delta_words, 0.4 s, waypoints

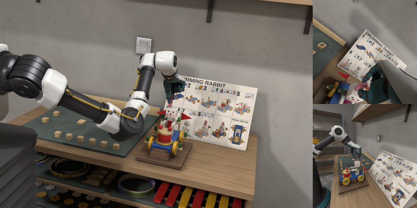R 101 453 1436, 8 99 9, 37 -12 92, 7, tips 15 31 125, 15 63 126, 7 43 70, -10 40 62, -22 40 56. Base. Camera 690, 3 32 95, 100 -9 0

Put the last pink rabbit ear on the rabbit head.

R up 8 near 1 open 1t500500500i500500500m500500504r500500504l500500502 B500500500
